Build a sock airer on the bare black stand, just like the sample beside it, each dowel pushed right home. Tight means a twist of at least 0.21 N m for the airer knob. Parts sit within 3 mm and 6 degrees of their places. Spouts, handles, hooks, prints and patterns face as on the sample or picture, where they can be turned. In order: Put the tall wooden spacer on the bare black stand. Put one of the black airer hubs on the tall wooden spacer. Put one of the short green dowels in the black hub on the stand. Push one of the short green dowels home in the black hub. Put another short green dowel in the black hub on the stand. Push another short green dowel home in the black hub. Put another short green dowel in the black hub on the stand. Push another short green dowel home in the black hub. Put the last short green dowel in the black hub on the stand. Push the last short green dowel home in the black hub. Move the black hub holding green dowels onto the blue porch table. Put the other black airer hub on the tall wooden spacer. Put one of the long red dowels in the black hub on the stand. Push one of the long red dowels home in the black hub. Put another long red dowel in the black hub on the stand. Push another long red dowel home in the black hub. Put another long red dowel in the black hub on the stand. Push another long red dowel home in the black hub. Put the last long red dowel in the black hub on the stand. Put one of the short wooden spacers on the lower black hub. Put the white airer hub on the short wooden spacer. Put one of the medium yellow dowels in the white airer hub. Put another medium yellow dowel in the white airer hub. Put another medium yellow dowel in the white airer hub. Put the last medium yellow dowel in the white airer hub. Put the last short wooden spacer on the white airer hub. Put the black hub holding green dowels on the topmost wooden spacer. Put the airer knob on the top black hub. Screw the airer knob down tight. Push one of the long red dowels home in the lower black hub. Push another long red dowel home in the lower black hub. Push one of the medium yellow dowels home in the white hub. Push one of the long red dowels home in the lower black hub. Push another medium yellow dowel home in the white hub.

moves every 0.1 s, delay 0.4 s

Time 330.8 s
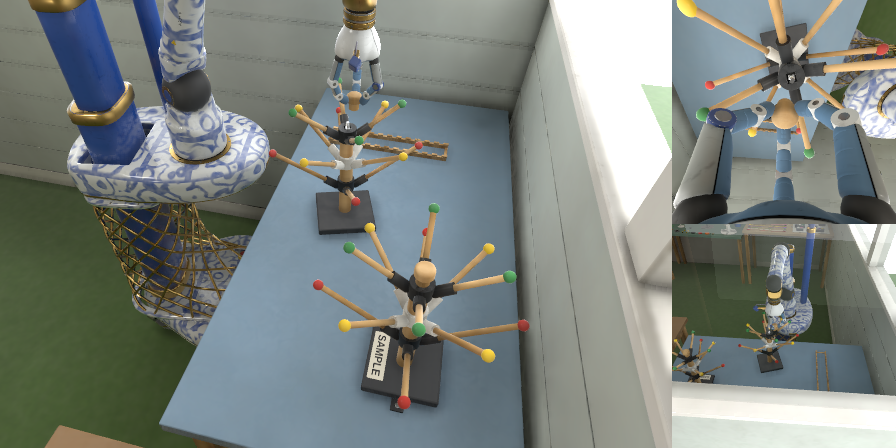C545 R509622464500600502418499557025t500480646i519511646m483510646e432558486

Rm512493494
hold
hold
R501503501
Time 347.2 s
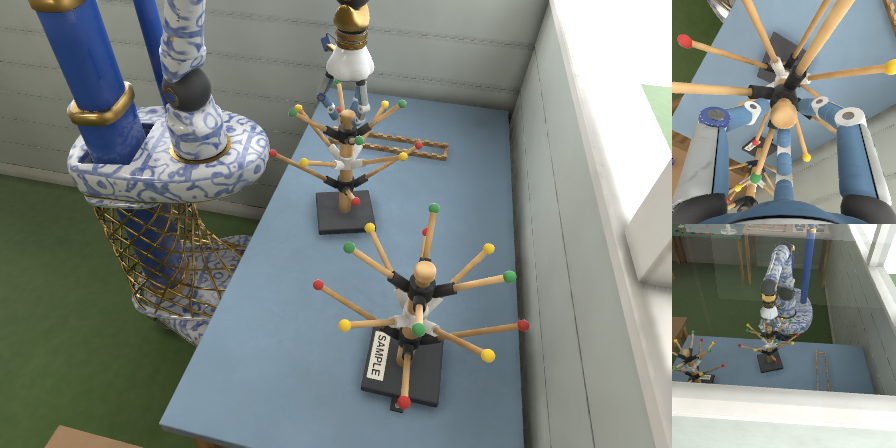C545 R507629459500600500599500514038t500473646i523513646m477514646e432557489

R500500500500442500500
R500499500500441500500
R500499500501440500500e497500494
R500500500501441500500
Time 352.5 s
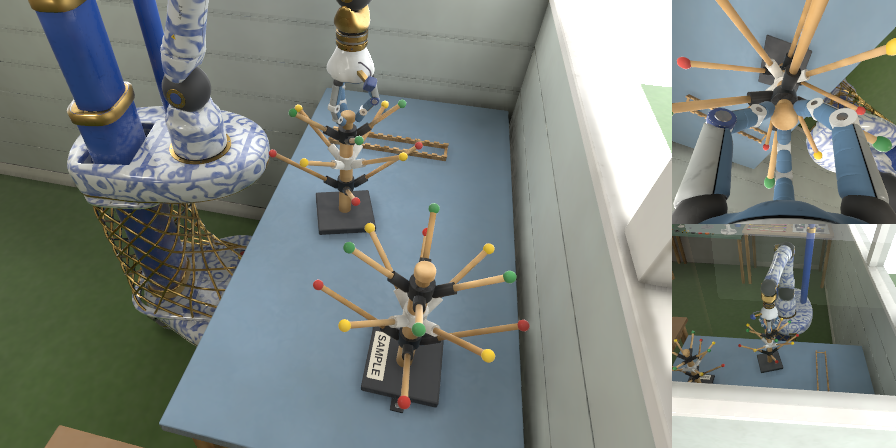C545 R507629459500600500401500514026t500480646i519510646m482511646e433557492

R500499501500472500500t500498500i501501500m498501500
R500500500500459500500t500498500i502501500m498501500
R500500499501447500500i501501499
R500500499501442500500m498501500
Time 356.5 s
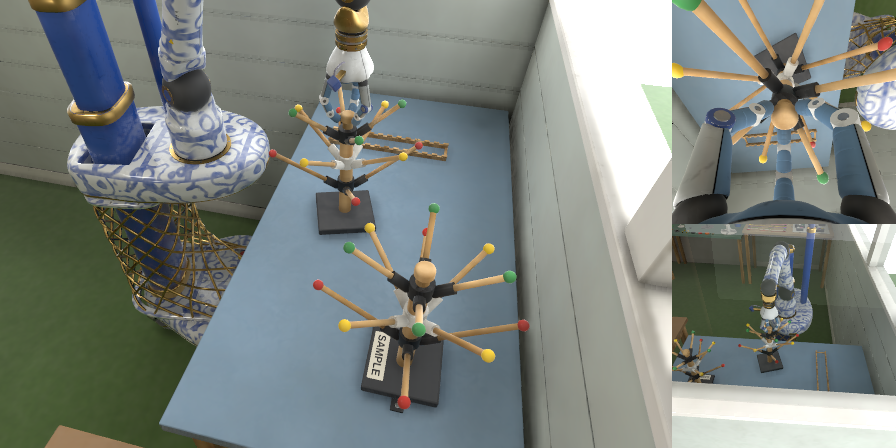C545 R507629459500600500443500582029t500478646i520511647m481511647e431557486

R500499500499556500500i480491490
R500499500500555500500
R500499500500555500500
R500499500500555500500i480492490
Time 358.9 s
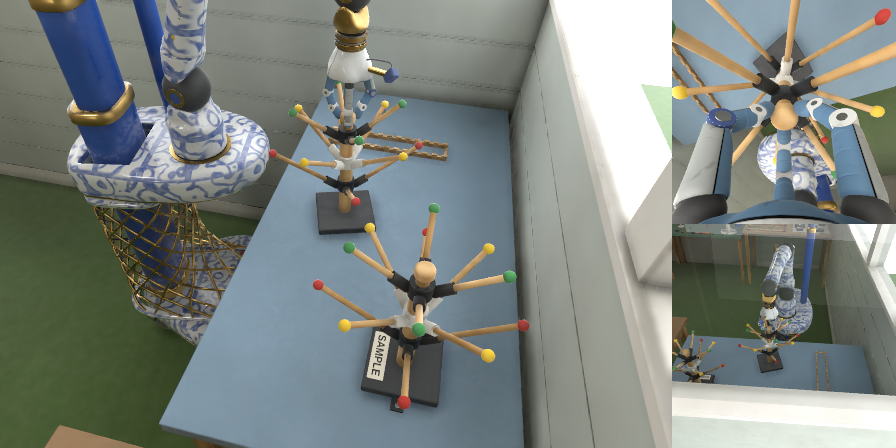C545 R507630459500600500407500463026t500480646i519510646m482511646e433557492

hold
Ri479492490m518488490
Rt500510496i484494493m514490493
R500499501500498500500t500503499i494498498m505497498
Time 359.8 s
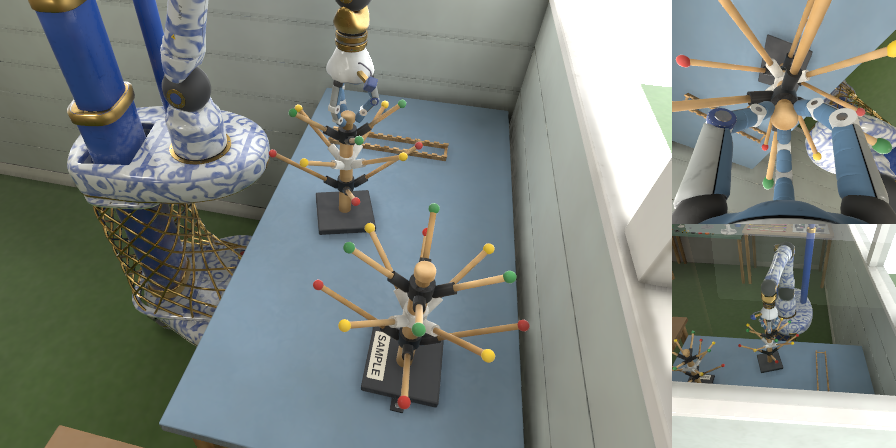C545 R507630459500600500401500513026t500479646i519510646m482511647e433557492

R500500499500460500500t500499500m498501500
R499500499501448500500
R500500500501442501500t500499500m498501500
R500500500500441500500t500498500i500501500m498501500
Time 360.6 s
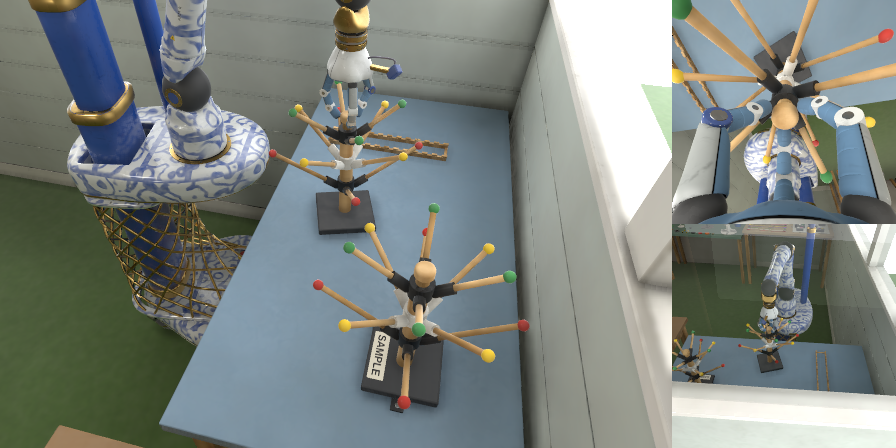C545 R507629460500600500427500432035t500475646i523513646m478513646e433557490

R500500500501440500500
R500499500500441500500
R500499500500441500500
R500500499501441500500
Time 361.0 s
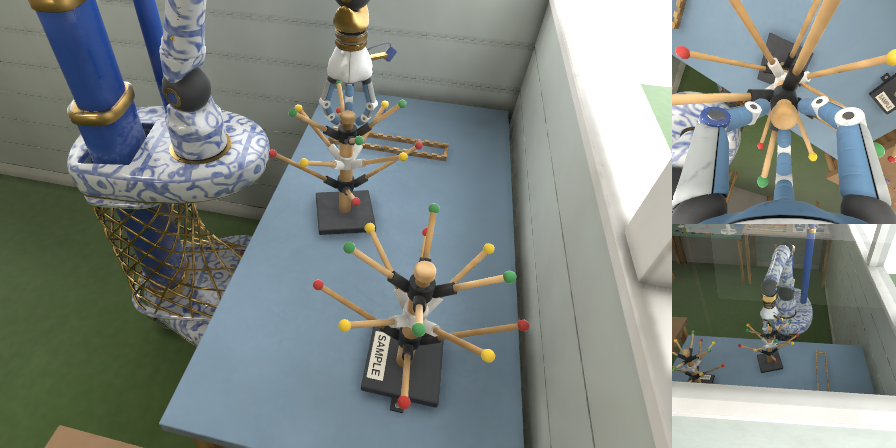C545 R507629459500600500505500400037t500474646i523513646m477514646e432557490

R500500500501441500500
R500500500500441500500
R500500500500440501500
R500500499500441501500
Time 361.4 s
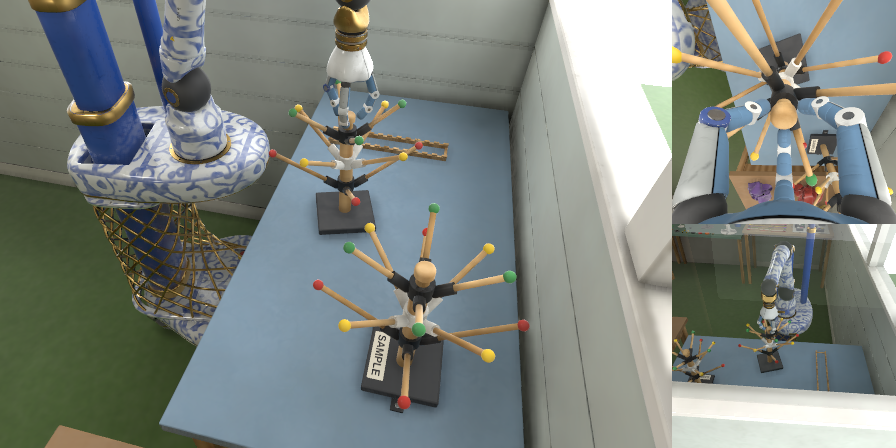C545 R507629459500600500580500440037t500474646i523513646m477514646e432557489

R501500500500442500500
R500499500500441500500
R500499500500441500500
R500500500501442500500
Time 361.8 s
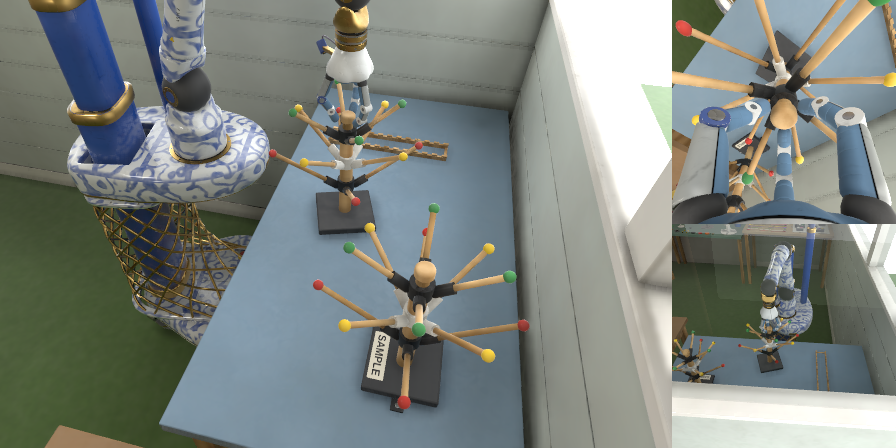C545 R507629459500600500597500525037t500474646i523513646m477514646e432557488

R500500500501441501500
R500500500500441500500
R500500500500441500500
R499499500500443500500
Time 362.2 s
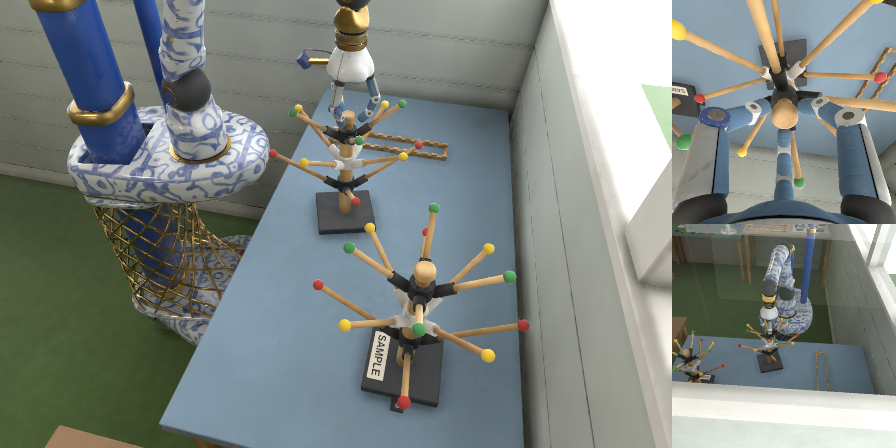C545 R507629459500600500544500590037t500474646i523513646m477514646e431557488

R500500500500453500500
R500500500500466500500
R500500500500481500500
hold
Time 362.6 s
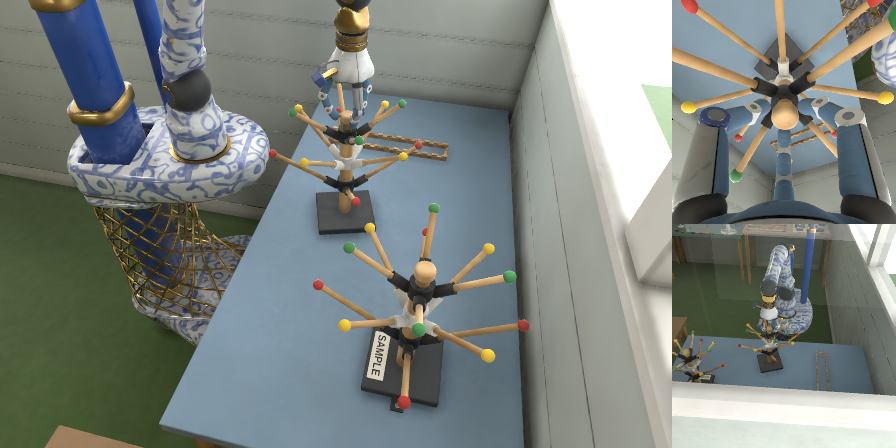C545 R507630459500600500469500595037t500474646i523513646m477514646e431557487

hold
hold
R500500500500502500500t500504500i497498500m504498500
R500499500500503500500
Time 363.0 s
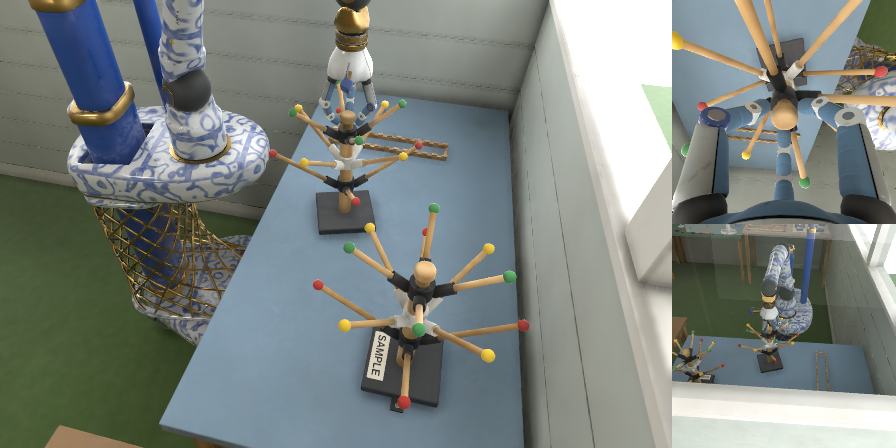C545 R507629459500600500418500558037t500474646i523513646m477514646e431557486

R500499500500505500500i497498500m504497500
R500500500500509500500t500504500i496498500m504497500
R500501500500517500500m500499500
R500502500500526500500t500499500i500501500m501499499e499500497
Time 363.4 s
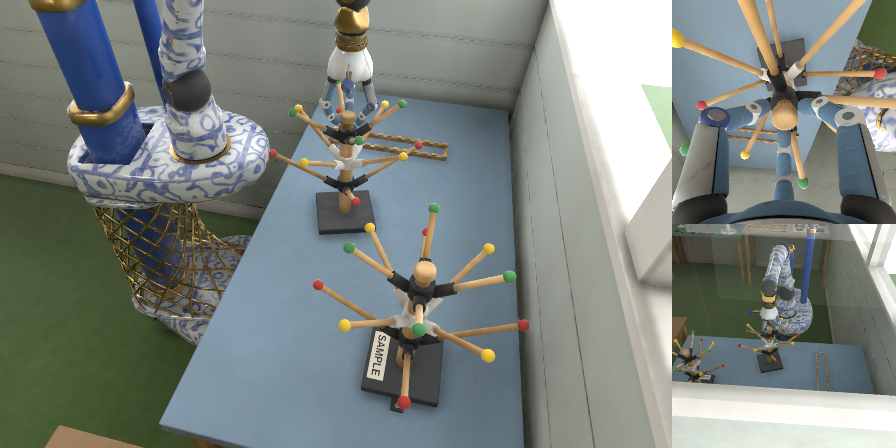C545 R507630459500600500418500557037t500474646i523513646m477514646e431557486

R500503500500540500500t500509496i486493494m515491493
R500503500500552500500t500519490i475486484m526485484
R500502500500557500500t500527484i466481474m535479474
R500502500500557500500m533480475
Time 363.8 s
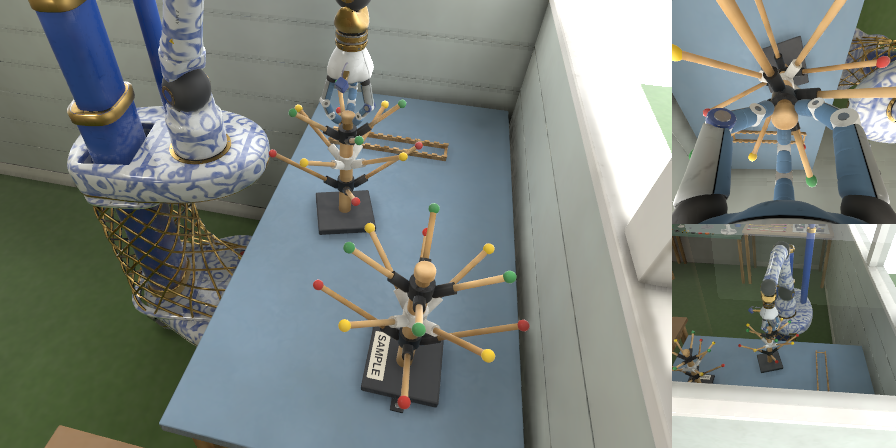C545 R507629459500600500428500569029t500479646i520511647m480512647e431557486

R500501500499557500500t500526485i466483476
R500501500499558500500i466484476
R500501500500557500500
R500501500500558500500
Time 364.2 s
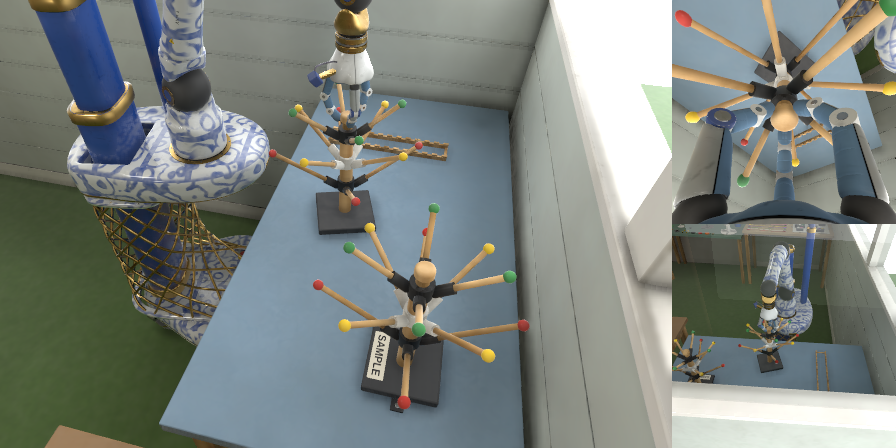C545 R507630459500600500490500600025t500480645i519509645m483511646e431557486

R500501500500558500500
R501501500500558500500
R501501500500557500500m531479476
R501501500499558500500
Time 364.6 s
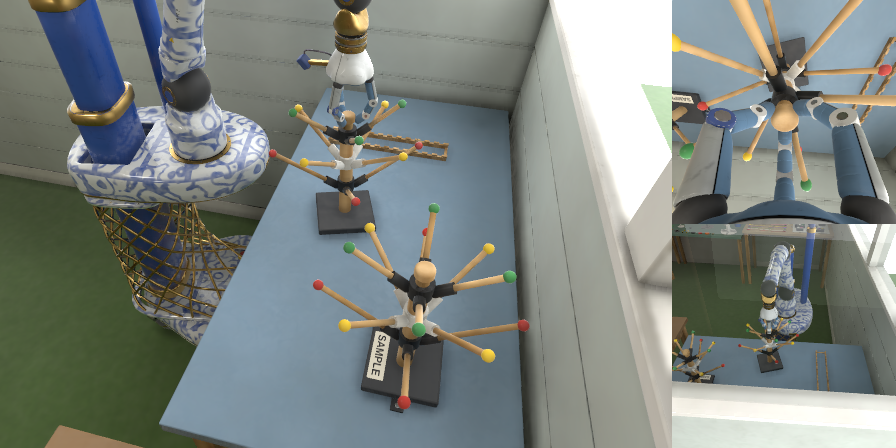C545 R507630459500600500568500573025t500480645i519509645m483511646e431557487

R501501500499558500500
R501501500500555500500
R501501500500546500500
R501501500500534500500i466485476
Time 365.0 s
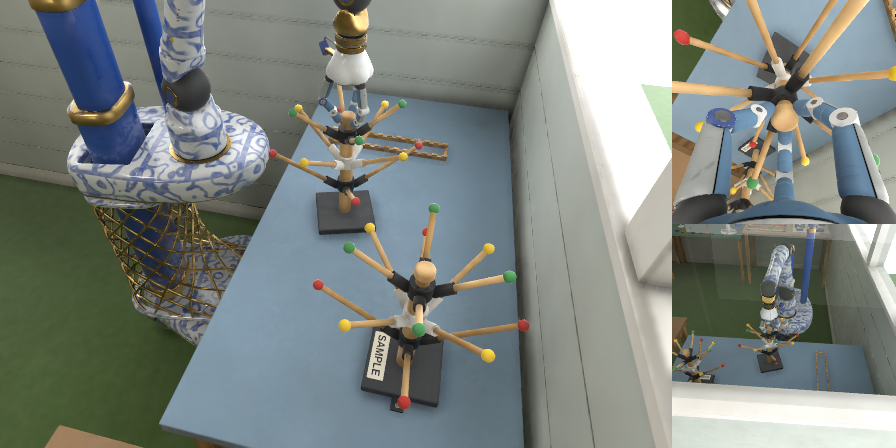C545 R507630459500600500600500496025t500480645i519509645m483511646e432557488

R501501500500519500500
hold
hold
hold
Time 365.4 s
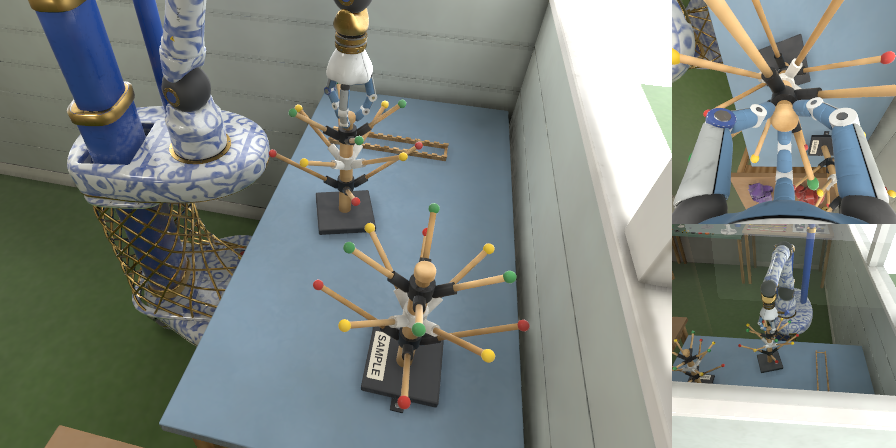C545 R507631459500600500573500432025t500480645i519509645m483511646e432557489

R500501500500509500500
R500501500500520500500
R501501500499533500500i466485476m531478475
R501501500499542500500
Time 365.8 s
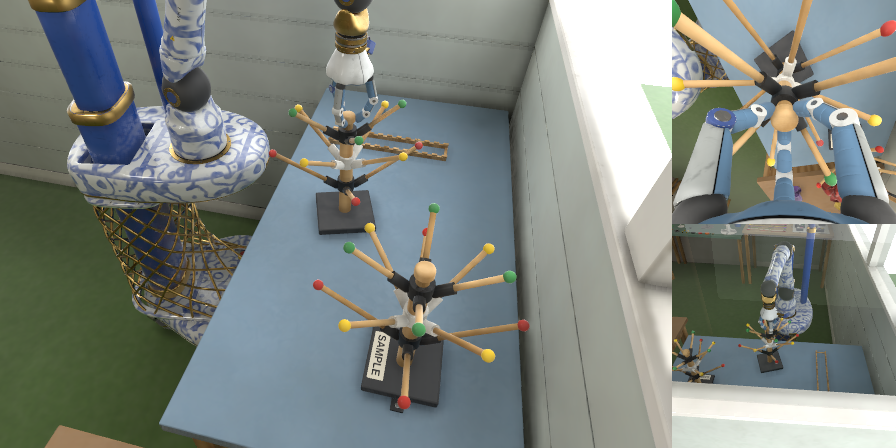C545 R507631459500600500554500416025t500480645i518509645m483511646e432557490

R500501500500545500500
R500501500500545499500
R500501500500538500500
R500501500500527500500
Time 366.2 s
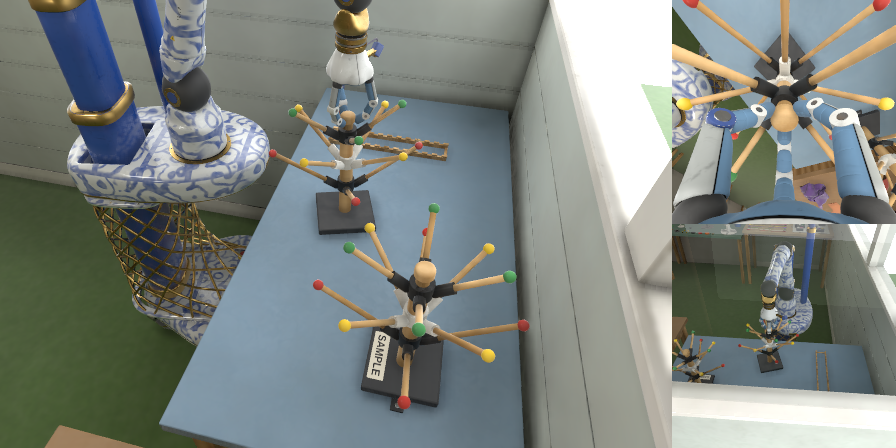C545 R507631459500600500528500404025t500480645i518509645m482511646e433557490

R500501500500514500500
R500501500499505500500
hold
R500501500500500500500
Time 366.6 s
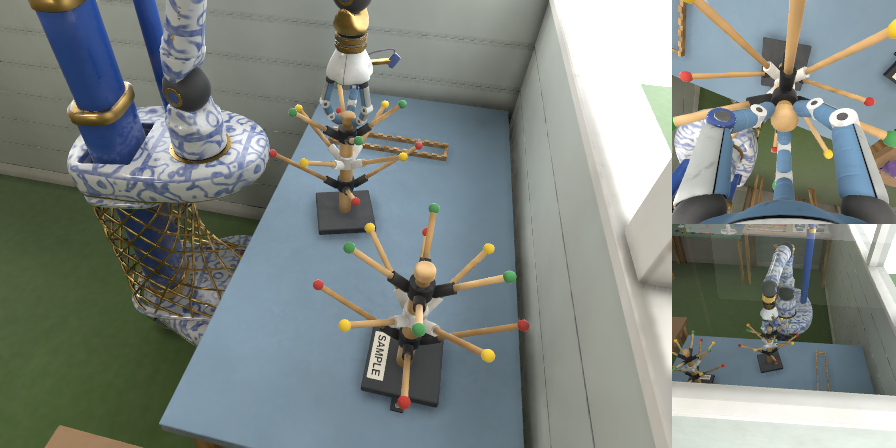C545 R507631459500600500467500406025t500480645i518510645m483510646e433557491

R500501500500501500500
R500501500500509500500
R500501500500520500500
R500501500500532500500
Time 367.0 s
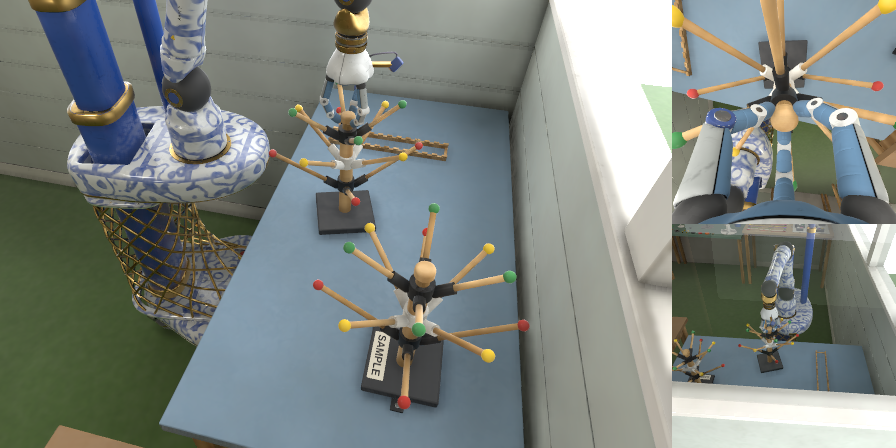C545 R507631459500600500455500411024t500480645i518510645m482511646e433557491

R500501500500541500500
R501501500500546500500
R501501500499546500500
R500501501499538500500
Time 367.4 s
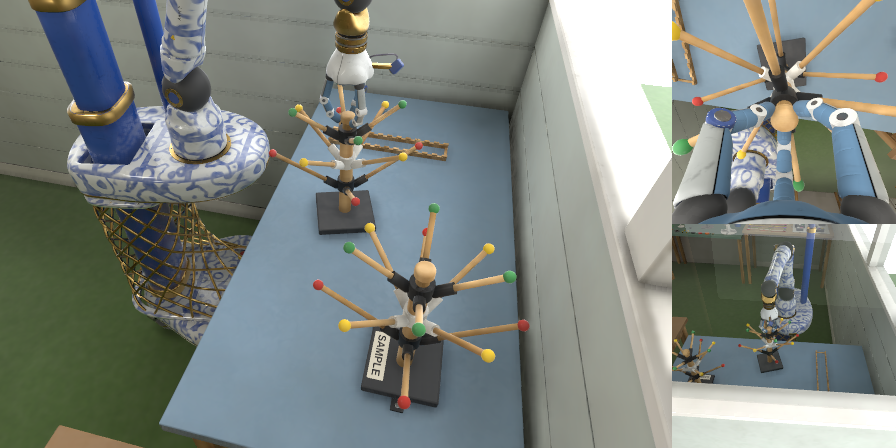C545 R507631459500600500442500419024t500480645i518510645m482511646e433557491

R500501500500527500500i465486476
R500501500500515500500
hold
hold
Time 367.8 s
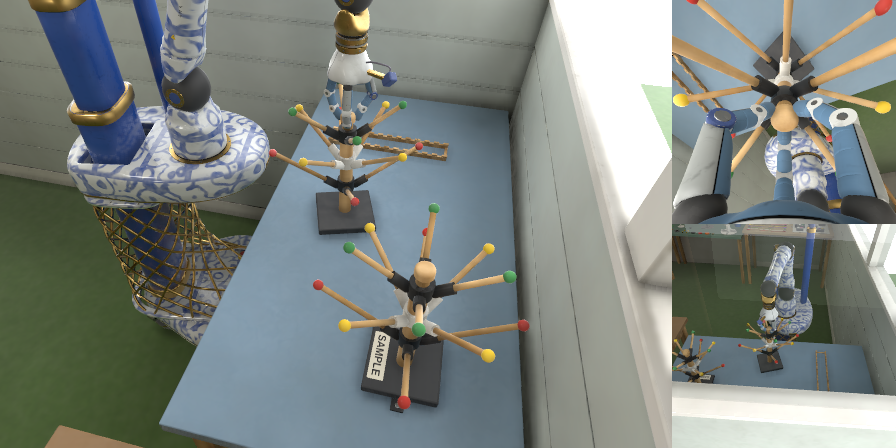C545 R507631459500600500408500461024t500480645i518509645m483511646e433557492

R500499500500499500500t500520490i472489484m525482484
R500498500500498500500t500507497i489496496m509493496
R500497501500495500500t500499500i501500500m500501500
R500497501500492500500t500499500i501500500m499500500
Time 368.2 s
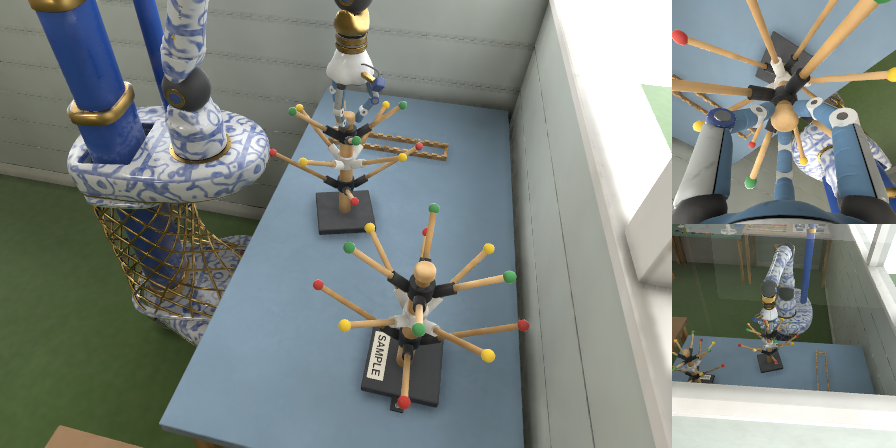C545 R507631459500600500400500494024t500480645i519509645m483511646e433557492

R500497500500485500500t500499499i501501499m499501499
R500498500500476500500t500498499m499501499
R500500500500464500500i500500499
R500500500500454500500t500499500m499500500
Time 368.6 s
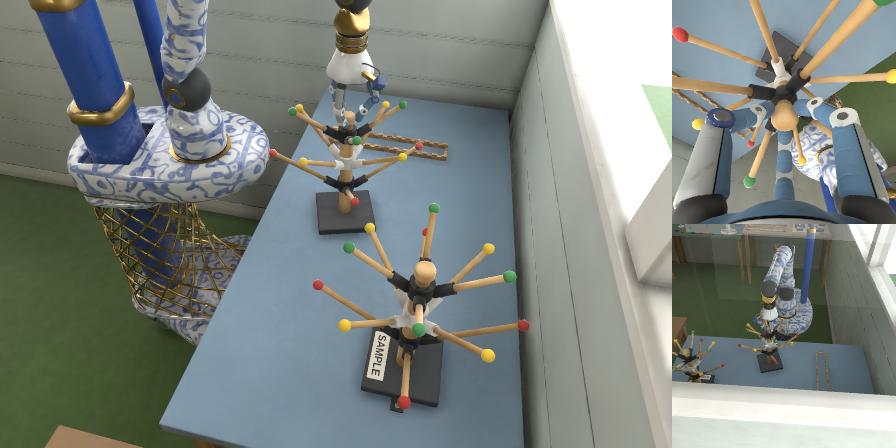C545 R507630459500600500400500490027t500479645i520510646m482512646e433557492

R500500500500450500500
R500500500501448500500t500501500
R500500500501448500500e498501495
R500500499500449500500
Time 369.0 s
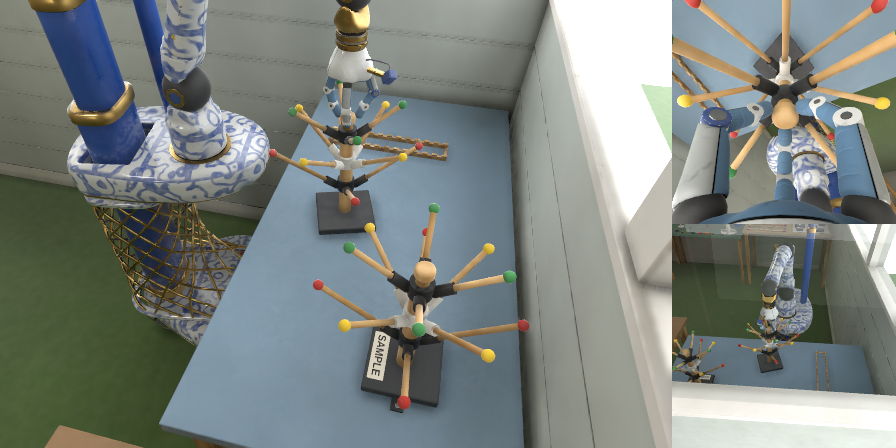C545 R507630460500600500410500456031t500477645i522511646m480513646e433557492

R499500499500449500500m501500500
R500500500500450501500
R500500500500459501500
R500500500501471500500
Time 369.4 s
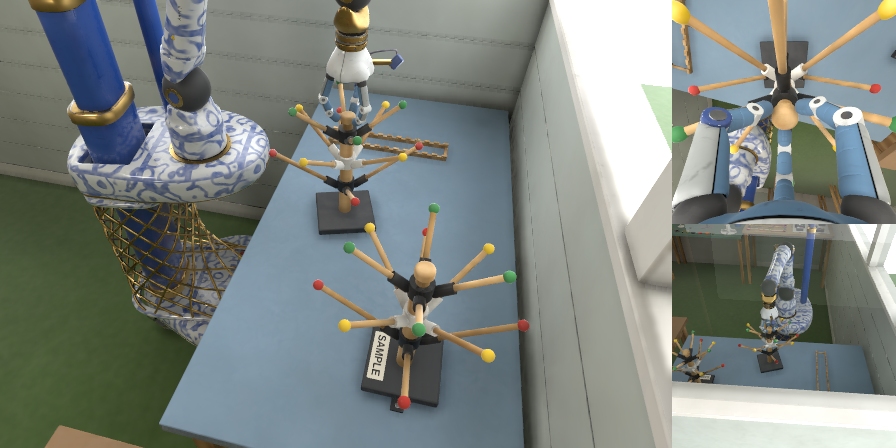C545 R507630460500600500466500406031t500477645i522511645m479513646e433557491

R500500500501484500500
hold
hold
hold
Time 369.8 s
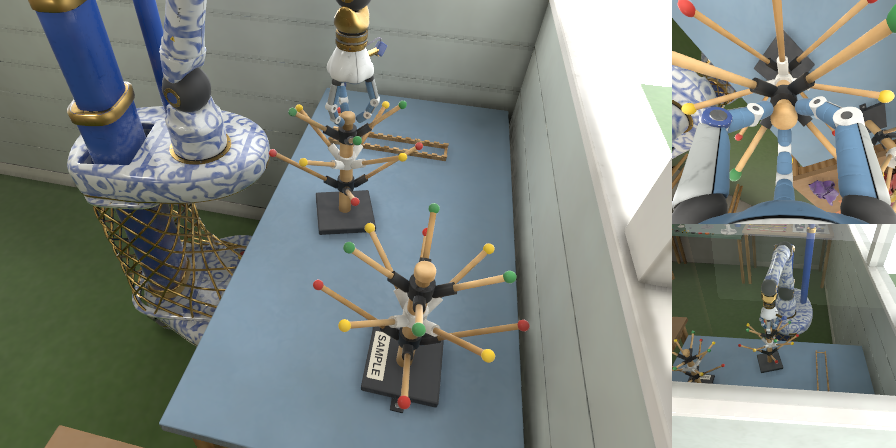C545 R507630459500600499534500406031t500477645i522511645m480513646e432557490

Rt500496502i497500501m498500500
hold
hold
Ri496499500
Rt500499500i496498500
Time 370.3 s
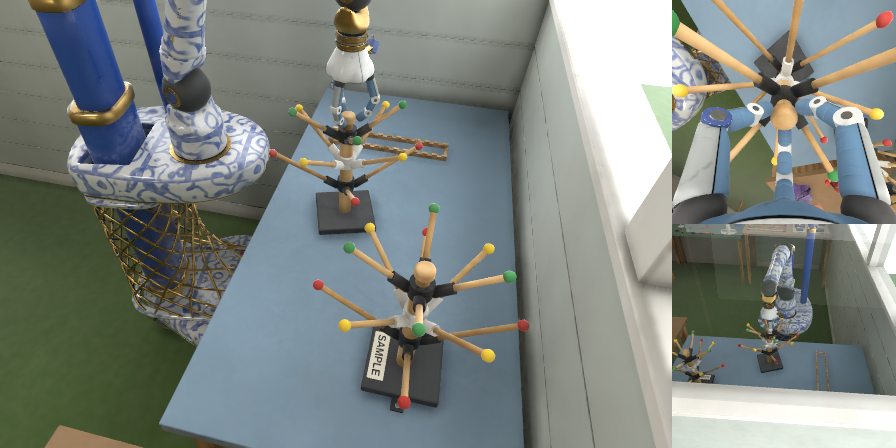C545 R507630459500600500547500412032t500475646i521511646m479513646e432557490

Rt500505498i494497497m505497498
Rt500517493i481489489m519489490
Rt500526487i470483478m530483480
R499499500t500524486i467482474m532482477
Rt500518491i473485482m526485484
hold
Rt500520490i471484479m528484482
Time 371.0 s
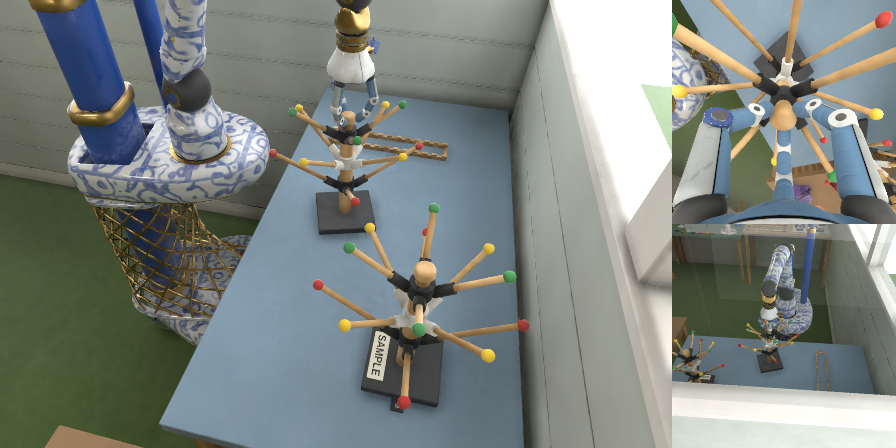C545 R507630459500600500547500412026t500479645i517509646m481511645e432558489

Rt500523487i468482475m531482478
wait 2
R499500500500507500500
R499501500500515500500
R499502500500524500500
R499503500499530500500i466484475
R500503501499528500500i465487476m527479479
R500503501500521500500
R500503500500512500500i463490476m524476480
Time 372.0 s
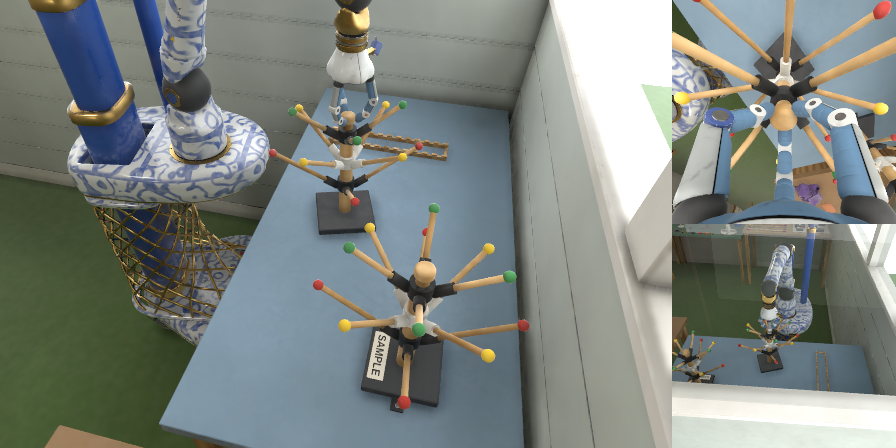C545 R507630459500600500540500409024t500480644i517508645m482512644e432557490

hold
hold
R500502500500508500500i462491475m524475479
R500502500500517500500
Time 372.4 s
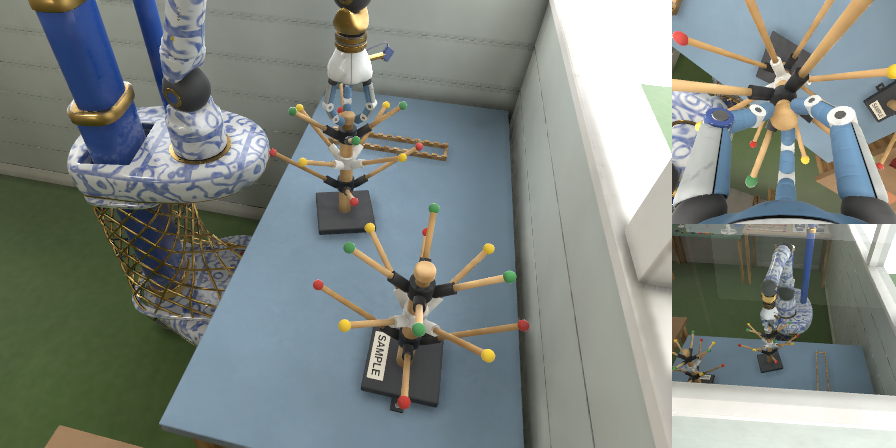C545 R507630459500600500501500400024t500480644i520505645m486514644e432557490

R500503501500520501500i462492475m523474479
R500503501500519501500
R500502500500513500500t501522488i461493475m523473479
hold
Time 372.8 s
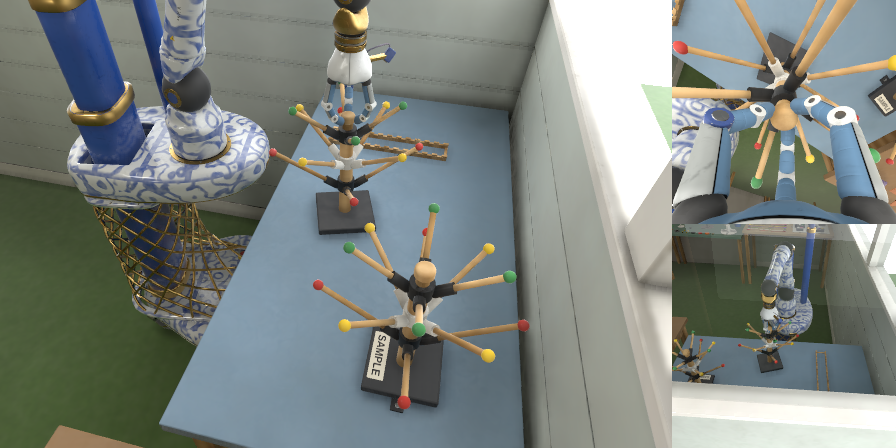C545 R507630459501600500496500400024t500480644i520505645m485514644e432557490

hold
Rt501523488i461494475m523473479
hold
hold
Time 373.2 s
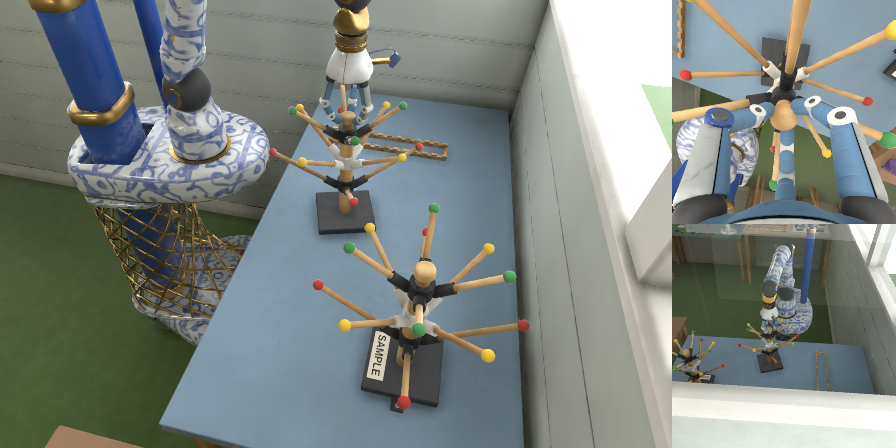C545 R507630459500600500469500405024t500480644i519506645m485514644e432557491

Rt501523488i460495475m523472479
R500503501
hold
Rt501522488i460495474m523471478
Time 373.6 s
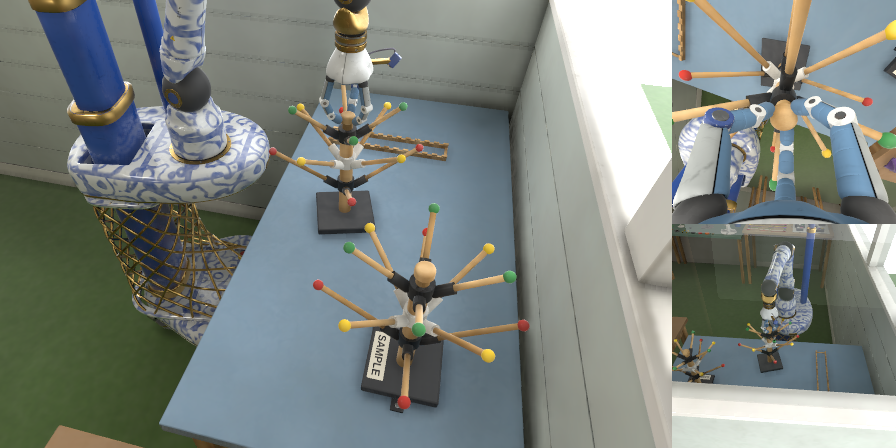C545 R507630459500600499469500405024t500480644i519506645m485513644e432557491

Rt501522488
Rt501522488i460495474
Rt501522488
Rt501522488
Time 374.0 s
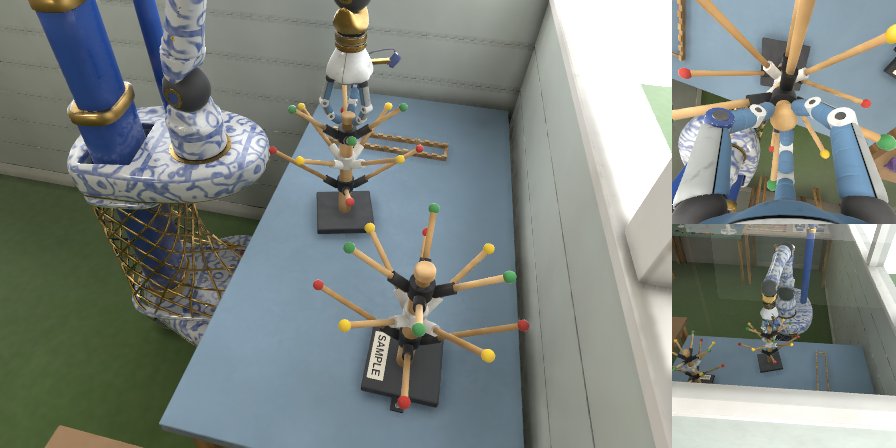C545 R507630459500600499469500405024t500480644i518507645m484513644e432557491

R500503500501505500500t501522488
R500503500501509500500t501522488
R499503500500512500500t501522488m526473477
R499502501500512500500t501522488
